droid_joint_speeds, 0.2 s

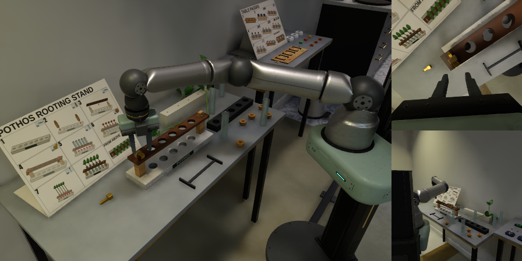R joints 39 86 96 59 -92 98 -74, 708 -126 946, 1 -4 -100, -100 -8 0, 38. Torso joints 543. Camera 762 638 1523, -24 -79 -57, -96 29 0

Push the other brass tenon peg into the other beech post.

[-0.07, -0.07, -0.06, -0.04, 0.07, 0.05, 0.73, 0.66, -0.017]
